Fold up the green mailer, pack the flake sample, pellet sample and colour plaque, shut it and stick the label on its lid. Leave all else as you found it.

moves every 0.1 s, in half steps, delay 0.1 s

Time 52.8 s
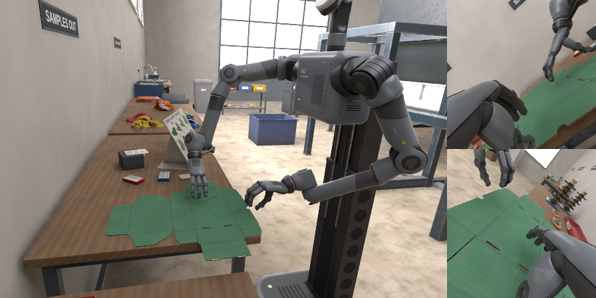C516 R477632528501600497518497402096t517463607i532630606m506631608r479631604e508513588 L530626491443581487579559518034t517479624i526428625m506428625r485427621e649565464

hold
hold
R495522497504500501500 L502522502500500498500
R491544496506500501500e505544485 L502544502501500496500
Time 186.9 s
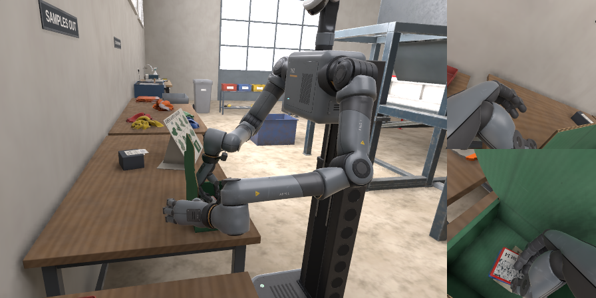C516 R493620491545588510414547479006t518536622i524557624m506560624r486562621e531566574 L472600443477534591597503523046t517484623i526422625m506421625r485421621e592567431

R500514500e493496504 L553492527494500523500t500501500
R500514502500500500500 L549488534496500516500
R501514502i500504501m500503501 L536484546500500508500
R501514502m500504501 L521480552t501504501
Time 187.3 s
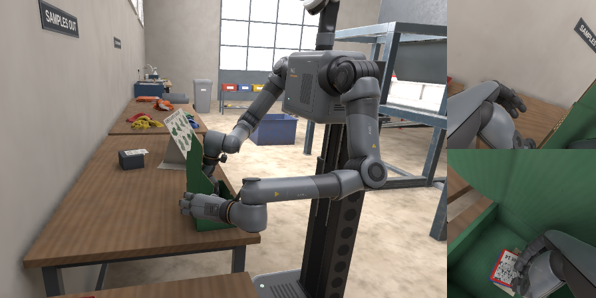C516 R492621491545589510414546479010t517532623i525558623m506559623r486562621e530565574 L483598450472534590596517523044t516482623i526422625m506421625r485421621e604570437

Ri500506502m500505502 L503476556
Ri501507502m500506502 L487474556t501502501i500501500m500501500r500501499
Ri501508503m500507503 L479478546t501495500i500505500m500505500r500506499
Ri501509503m500508503 L476486533
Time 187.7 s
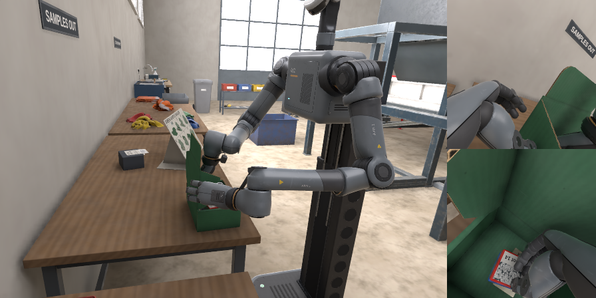C516 R492622491544589510413546479010t517532623i525558623m506558623r486562621e530565574 L484593460472534590596518523048t515486624i526422625m506421625r485422621e607570438

Ri501510503m500509503 L481494520i500505500m500505500
L487496511t502495500i500505500m500505500r500504500
Ri501511503m500509503 L490496506500500498500t502500500i500505500m500505500r500504500
Ri501512503m500510503 L492496506i500502500m500505500r500504500
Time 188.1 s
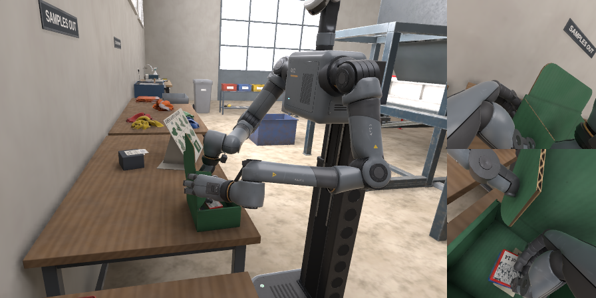C516 R492621490545589510414546479010t517532623i525558624m506559623r486562621e530565574 L481591465473534590596518522037t515481624i526428625m506428625r485428621e605571439

Ri501513503m500510503 L494494507500500498500i500499500m500505500r500504500
Rm500511503 L497496505m500505500r500504500
Ri501514503 L495498503501498496500i500499500m500505500r500504500
Ri501514503 L496498501t501497500i500502500m500501500r500505500
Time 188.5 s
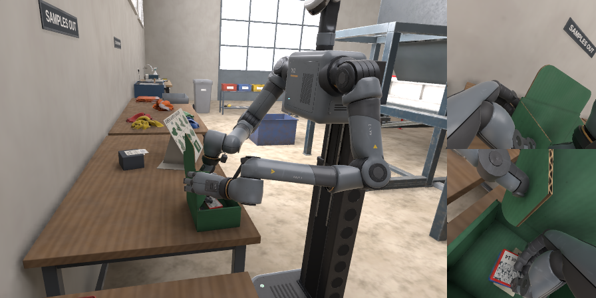C516 R493621491545589510414546479011t517532623i525559624m506560624r486562621e530565574 L480590466473534590596517522035t516483624i526428625m506434625r486433621e605570438

Ri501515503m500511504 L496498501500500498500t501490499i500505499m500501499
L496498501i500506499m500501499
Ri501516503m500511504 L496498501500500498500m500503499r500502500
Rm500511504 Lt501493499i500505499m500504499
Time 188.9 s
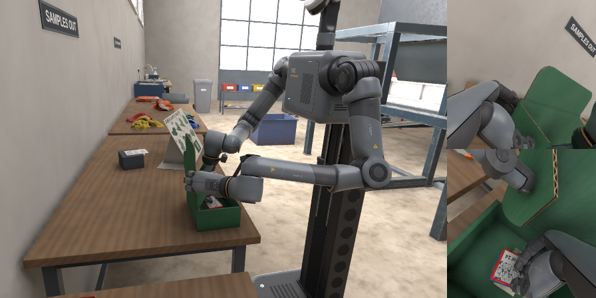C516 R493621491545589510414546479012t517532623i525560624m506561624r486562621e530565574 L480589467474534590596515523029t516479624i525431624m506434625r486437621e605570438

Ri501516503 Lt501493499i500505499m500505499r500502500
Ri501517503m500512504 Lt501492499i500505499
Lt501491498i500505499m500504499r500502500
Ri502517503 Lt501490498i500506499m500505499r500502500
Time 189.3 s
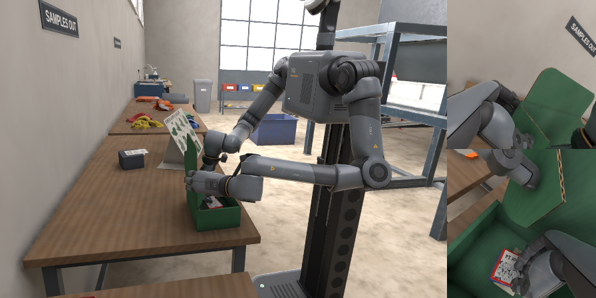C516 R493621491545589510414546479013t517532623i525560624m506561624r486562621e530565574 L480589467474534590596514523022t516474623i525435624m506438624r486439621e605570437

Ri502518503 Lt501490498i500506499m500505499r500502500
Lt501490498i500506499m500505499r500502500
Rm500512504 Lt501490498i499507498m500506498r500502500
Ri502518503 Lt501490498i499507498m500506498r500502500
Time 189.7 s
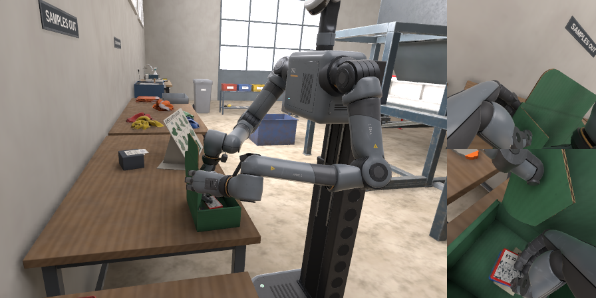C516 R493621491545589510414546479013t517532623i525561624m506562624r486562621e530565574 L480589467474534590596514523012t517469622i525439624m506441624r486442621e605570437

Ri502519503 Lt501490497i499508498m500506498r500503500
Lt501489497m500506498
Lt501489497i499507498m500506498r500503500
Ri502519503 Lt501489497i499507498m500506498
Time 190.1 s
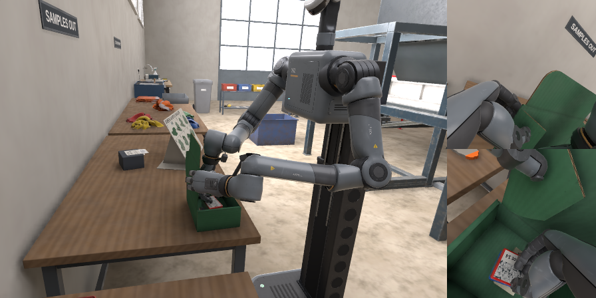C516 R493621491545589510414546479013t517532623i525561624m506562624r486562621e530565574 L480589467474534590596514523003t517463621i524443623m506445623r487445621e605570437

Ri502520503m500512504 Lt501489497i499508498m500507498r500502500
Lr500503500
Lt500488496i499509497m500508497r500503500
Lt500487496m500508497r500503499
Ri502520503 Lt501486495r500504498
hold
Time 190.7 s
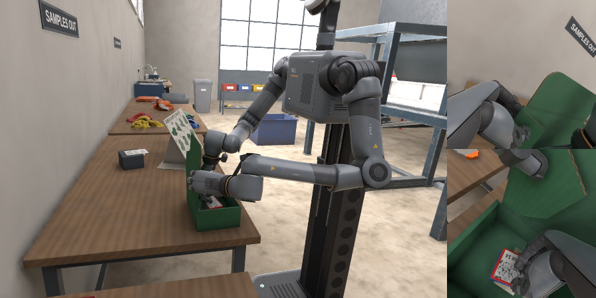C516 R493621491545589510414546479014t517531623i525561624m506562625r486562621e530565574 L480589467474534590596514523001t516464622i524445624m506447624r487448621e605570437

Rm500511504 Lt501484494i499509497m500508496
Ri502521503 Lt501481493i499510496m500509496
Lt502478491i499512495m500510495
Lt502477491i499512495
L490504498502498492500i499513495m500511495r500504498e497494487
L482504498505496481500
L480506499505496479500
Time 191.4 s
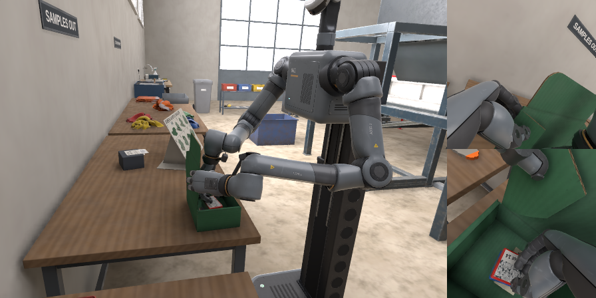C516 R493621491545589510414546479014t517531623i525562625m506563625r486562621e530565574 L479588467474534590597508524001t516464622i524446624m506447624r487448621e604569435

L482510500506498483500
R504508511501498504500t500497500i502524502m500513503r500503500 L487518503503498488500
R513490530498496516500 L493524504
R516474545492496525500t500495500i502523500m500512501r499506500 L499528506499500496500
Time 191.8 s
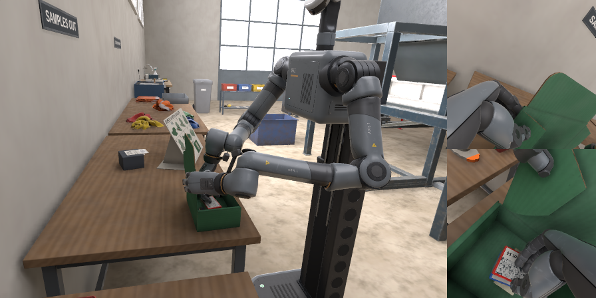C516 R494619492538592510411540477029t517530623i526576627m506574628r486564621e532566578 L476589466475534591596500526001t517464623i524446624m506447624r487448621e601568434

R513462550485498527500t500493500i502516498m500503498r499507500 L498528508t503475489i499513494m500508496r500503499
R509458549479500528500i499493499m500496497 L500526508499502496500
R505462547475502527500i499484499m500493497 L500526508
R501468548474504523500i498483499
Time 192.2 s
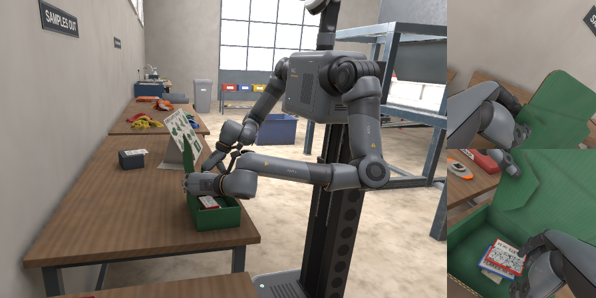C516 R496610503518598496405516473037t517523623i527580626m506573625r485571621e541567597 L476590466476534591597500526000t520463622i524445624m506447625r487447621e601568434

R496476550472504516500e548484585 L502524509
R489482553469502509500e548476585
R485488554467500502500e549470581 L502522509
R481490555464502498500i500499500e546462577
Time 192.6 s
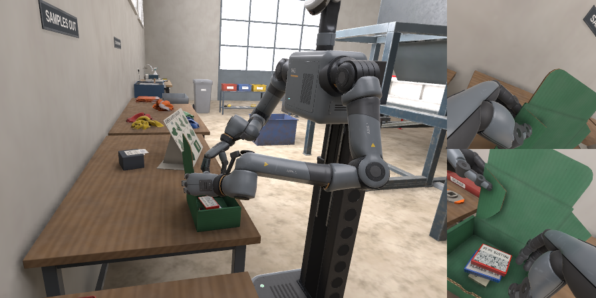C516 R495606512509597476404503473032t517523623i526571625m506571624r485571621e549564611 L476590466476534591597500526000t520462622i524445624m506446625r487447621e601568434

R477492554465502494500
R473494553465500492500
R471496553463500491500
R469496552463500491500
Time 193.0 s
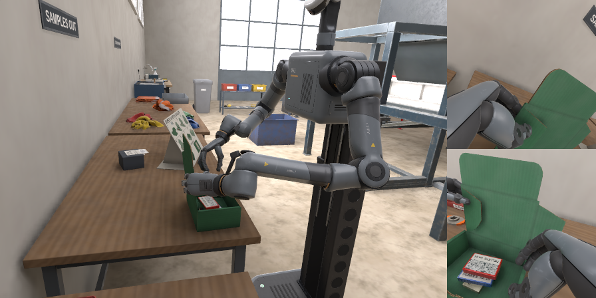C516 R490603524514584448403500474032t517523623i526571625m506571624r485571621e558552629 L476590466476534591597500526000t520462622i524445624m506446625r487447621e601568434

R468494550463500491500
R462494549462500489500
R458496546463500489500
R453498542463500489500
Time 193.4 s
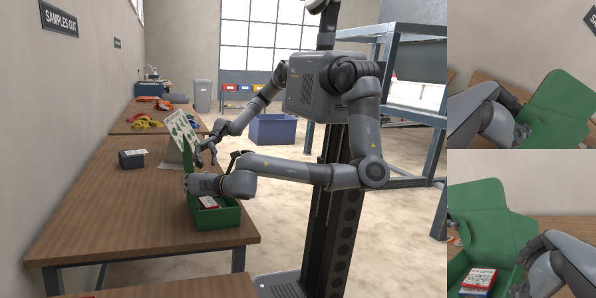C516 R484601533519567428403500474031t517523623i526571625m506571624r485571621e555542636 L476590466476534591597500526000t520462622i524445624m506446625r487447621e601568434

R445498542463502489500e405414500
R434498546463504489500e417442485
R431498539465500490500e435480472
R429498522475498492500e446504467
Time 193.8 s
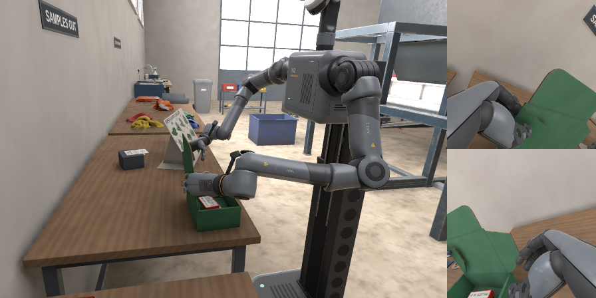C516 R471600542522544413403500475031t517523623i526570625m506571624r485571621e537525637 L476590466476534591597500526000t520462622i524445624m506446625r487447621e601568434

R425502503485498494500e451516462
R420506483e451524454
R414512463e450528443
R435512446e459528447 L502522509501500496500
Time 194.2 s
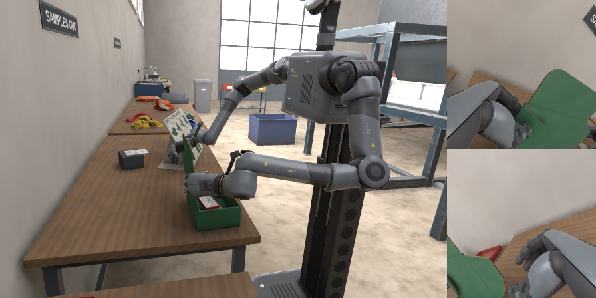C516 R455599542525534409404500474031t517523623i526570625m506571624r485571621e526528628 L476590466476534591597500526000t520462622i524445624m506446625r487447621e601568434

R472510436500502500500e480524464
R504508441
R520504451
R532502469
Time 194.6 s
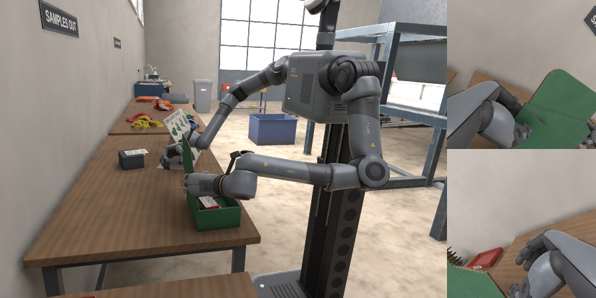C516 R451601529524534409403500474031t517523623i526570625m506571624r485571621e520533620 L476590466475533591597500526000t520462622i524445624m506446625r487447621e601568434

R546502486
R554496490
R554488480
R545482465 L502520509
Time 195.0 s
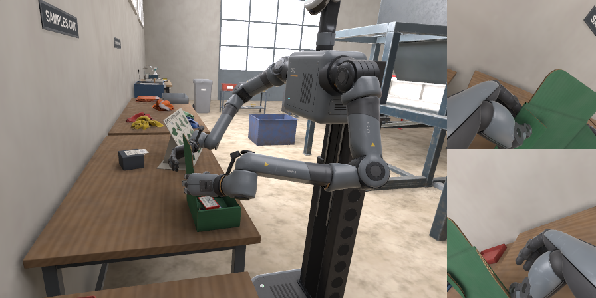C516 R461600525524534409403500475029t516525623i526570625m506571624r485571621e526535624 L476590466475533591597500526000t520462622i524445624m506446625r487447621e601568434

R537478455t501497501 L502516509
R525480448 L502510509499502498500
R509490447t502497501 L504504509498502501500
R508498459498498508500 L510502511496500509500
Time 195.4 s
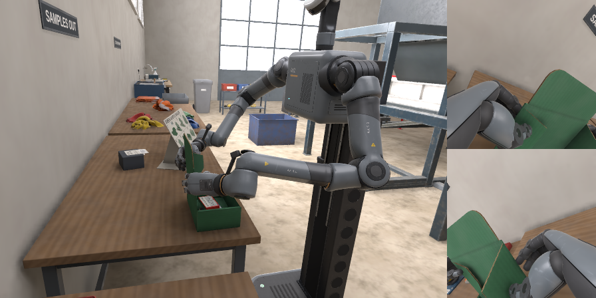C516 R468596516524534409403500475032t515522624i526571625m506571624r485571621e532540626 L476590466476534591597500525000t519462622i524445624m506446625r487447621e601568434

R514502483495500521500 L522502513495500519500
R524506502491500531500t502500500 L531504516493500529500
R529508509490500533500 L535506517490500533500
R527510508490500533500 L534508514491500531500
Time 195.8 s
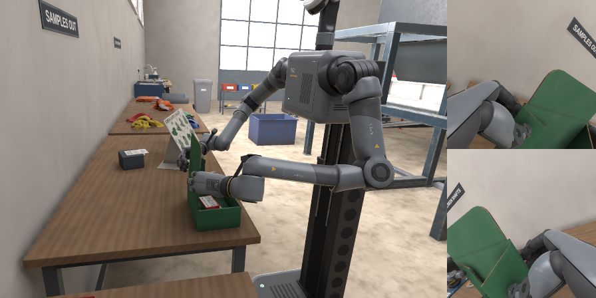C516 R473597513518534408406480474032t517522624i526571625m506571624r485571621e539549624 L482590468469534589594521525000t519462622i524445624m506446625r487447621e608570439

R523512506490500533500 L530512513493500531500
R524516504490500533500t501501500 L530516511492500533500
R523518506490500533500 L532520512490500533500
R523520506490500535500 L532524514490500533500
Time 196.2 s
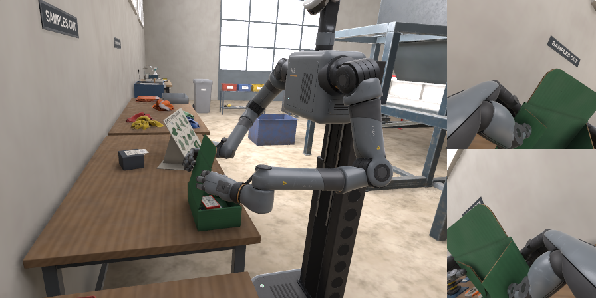C516 R478599514509531405414455477032t518522624i526571625m506571624r485571621e545555622 L488591470461530587586545523000t519462622i524445624m506446625r487447621e613573450

R519520505490500535500t500501500 L530528513490502535500e504512544
R518522504490500533500 L528530513490502533500e500508527
R516524504491500531500t499502500 L524530512491500531500e497504514
R510518502493500523500 L515526508494498523500t502478491m500510495r500505498e494502507
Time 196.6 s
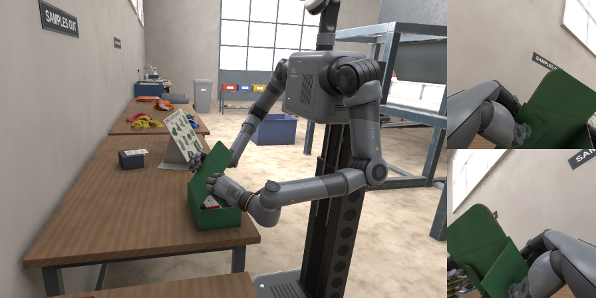C516 R483603515502525403429433481032t518522624i526571625m506571624r485571621e548560617 L495595471454525585572567519000t519462622i524445624m506446625r487447621e614575456

R504508499t499502500 L503516505497498512500
R499504498500500502500
hold
hold
R488492542509502496500t500499500i500501500m500501500r500501500
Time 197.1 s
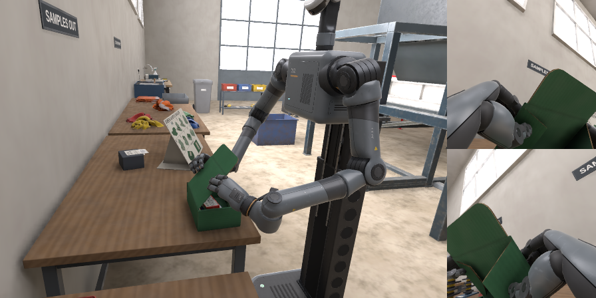C516 R483604515501524403432429482031t517524624i526571625m506571624r485571621e548561616 L496596472452523584567572519000t520462622i524445624m506446625r487447621e613575457

R481482580518504492500t500497500i500503500m500502500r500502500
R487472565523504489500t500491499i501508500m500508500r499508500
R493466529526504486500t500490500i501509500m500509500r499509500
R498460508530504487500
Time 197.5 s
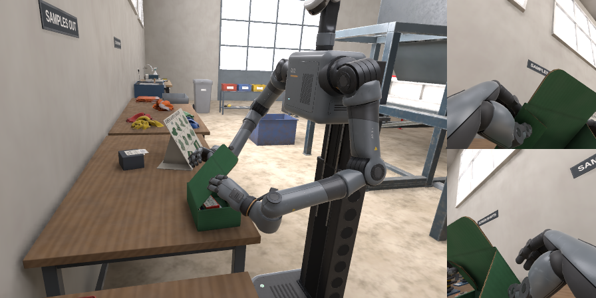C516 R481601527500535406428435476037t517520624i526574625m506574624r485574621e550553626 L496596472452523585567572518000t520462622i524445624m506446625r487447621e613575457

R502454499532506487500 L498508500
R501450496534506485500
R501452496534504485500
R501458496532506485500
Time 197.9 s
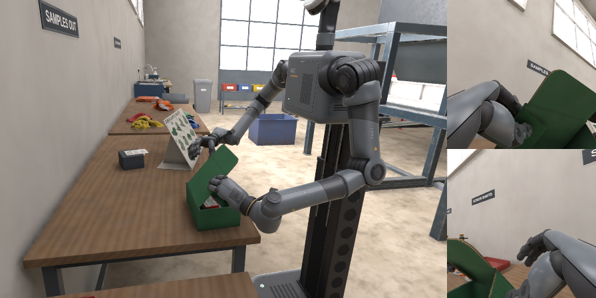C516 R481590528502559420420453463051t517513624i527581625m506581624r484581621e555542637 L496596472452523585567572518000t520462622i524445624m506446625r487447621e613575457

R499460496532506485500t500498500i500502500m500502500r500502500
R500464492532506485500t500492500i501508500m500508500r499508500
R497468485532506485500m500508500
R497470479534508485500
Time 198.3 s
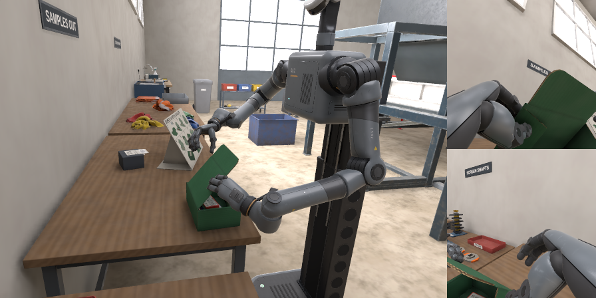C516 R482582527507577436413473458060t517508624i527585625m506585625r484586621e552538638 L496596472452523585567572518000t520462622i524445624m506446625r487447621e613575457

R499472471534508485500
R500476465532506485500
R499482461532504487500
R500490457532504487500
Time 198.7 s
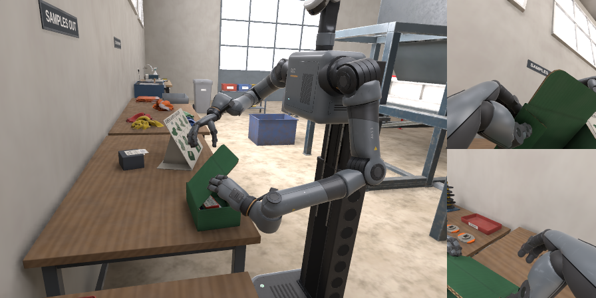C516 R482577522513588454410491458067t517505624i527588625m506589624r484589621e543539634 L496596472452523585567572518000t520462622i524445624m506446625r487447621e613575457

R503496451534504485500
R506500442534504485500
R508504432532506485500
R512508425533506483500
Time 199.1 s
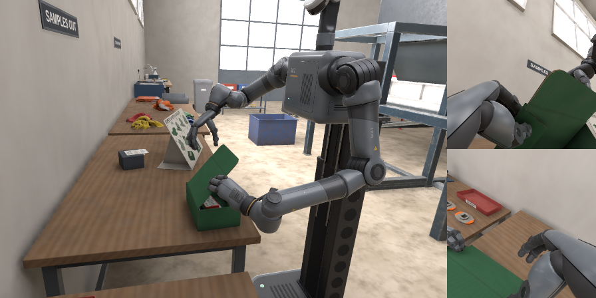C516 R484576510523595479409513462067t517505624i527588625m506589624r484589621e520542613 L496596472452523585567572518000t520462622i524445624m506446625r487447621e613575457

R515508419535506484500
R517510418532506485500
R520512423529504488500
R523512448522502493500
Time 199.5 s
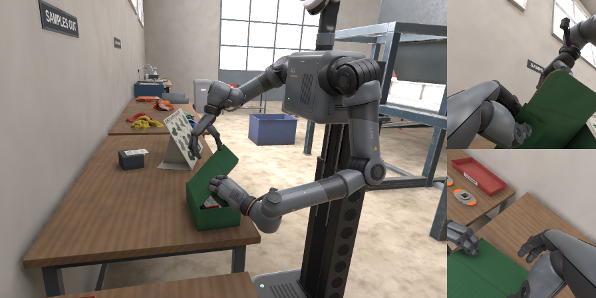C516 R488577495533594499410531470067t517505624i527588625m506589624r484589621e510542591 L496596472452523585567572518000t520462622i524445624m506446625r487447621e613575457

R527514473513502499500 L496508499499500496500e501496486
R532518495503502503500 L498508501499500494500e506496483
R537520509499500506500 L499508504502498490500e511496490
R529518509496500507500 L499508504507498481500
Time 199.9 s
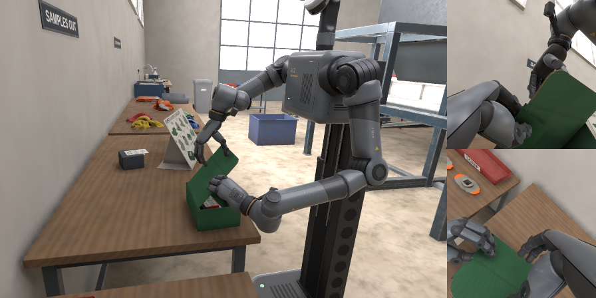C516 R495580488535593510410536476067t517505624i527588625m506589624r484589621e508543580 L496596472453524585569571518000t520462622i524445624m506446625r487447621e614574455

R521514507496500507500 L495504503506500473500t502476489i499513494
R515514506498500508500 L494504501508500467500
R512512503498500508500t501497499 L492504498510498465500i499509496
R512516503498500510500t500496499 L492504498509498471500i499506497r501509496
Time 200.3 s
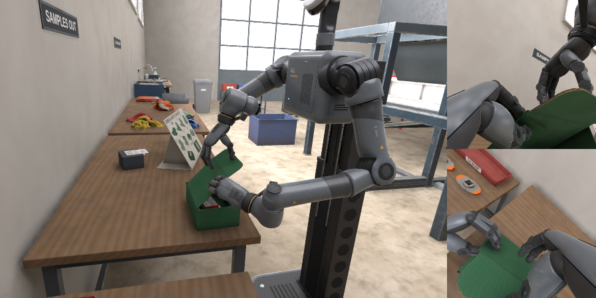C516 R500583489529595508408530475065t517507624i527588625m506589624r484589621e510545583 L496597473458529586580557520002t518466623i524449623m506446625r487443622e618572450

R512520503497500512500t501495499 L494504499507498481500t506471488i500504498
R514526503496500516500t501495500 L494504499505498489500i500502500
R514532503494500517500t501495500 L494502499503498497500i500501500m500509495
R510536502494500515500t501495500 L494502499502498500500t509469487i500500501r501512495
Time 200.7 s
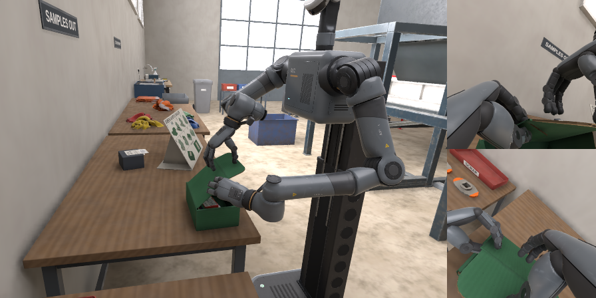C516 R502587490518598505405519475066t517506623i527588625m506589624r484589621e512547585 L496597473462531587587545522003t515468624i524452622m506446625r486440623e619570445

R503536503496500516500 L496502499501498502500
R498536501496500516500t501496500 L496502499499500504500
R492534498496500516500 L496500499499500506500t509469487i500501499r501511495
R486532497496500516500t500499501 L496500499501498506500
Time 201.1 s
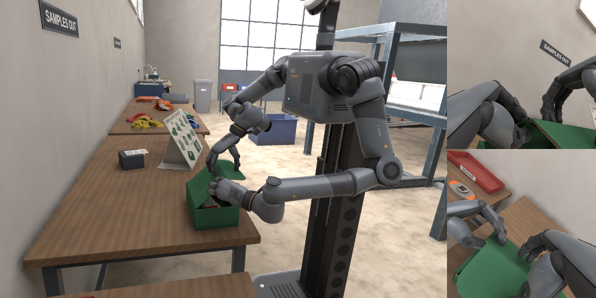C516 R503594490507600502404507474070t517502623i527588625m506589624r484589621e514549587 L496598473460530587584549521003t516468623i524451623m506446625r486441622e618571447

R482530496496500518500e500500502 L496500499500498508500t509469487
R478526497497500512500t500502501 L496500499498498510500r501510496
R474522496499500506500t500504500 L496500499498498510500m500510495
R472520496500500500500t500502500i500498500m500499500r500499500 L498500500498498508500t508471487i500505498
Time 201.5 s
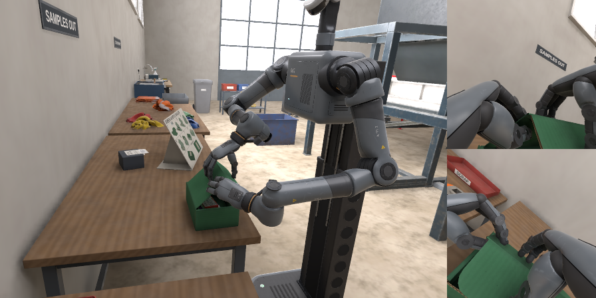C516 R499598489498600500403498474073t517499624i527588625m506589624r484589621e514549587 L496597473458529586581555521002t518466623i524449623m506445625r486441622e618572450

R473518494501500496500t500507501i500496500m500498500r501494500 L500500502498498508500
R482510496501500496500t501508501
R492504498
hold
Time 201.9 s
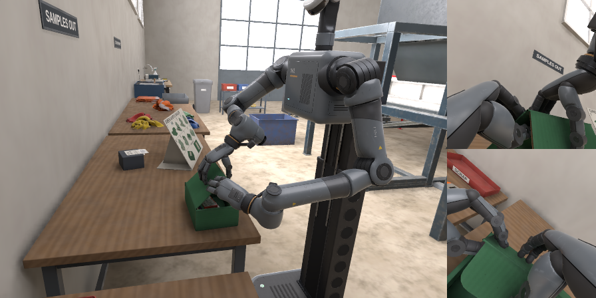C516 R495601488501600500404501474069t516501624i527586625m506587624r484584621e513549586 L496597473455527585576561521002t519464623i524447623m506445625r487443622e617573453

hold
hold
R497504505499500506500 Lt508474489
R500506508498500510500 Lt506481492i500504498m500508496r500506497
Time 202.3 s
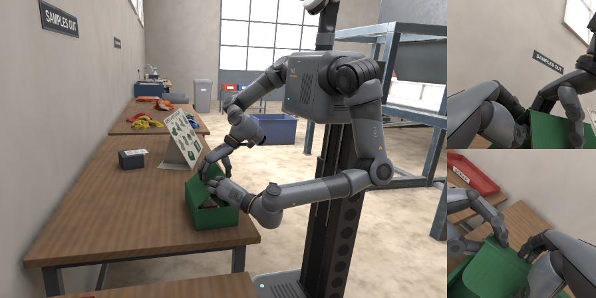C516 R495601488500600500404500474068t516502624i527586625m506587624r484583621e513549586 L496597473455527585576561521002t519464623i524447623m506445625r487443622e617573453

R500506510498500510500 L500502500500500498500t502493498i500501500m500503499r500502499
R500504508498500508500i500498500 L500502500500500500500t499500500i500499500m500499500r500499500
R499504506t500506500i500496500m500497500 L500500500499500506500t500501500i500499500m500499500r500499500
Rt499506500 L498500500497498514500t500501500i500498500m500498500r500498500
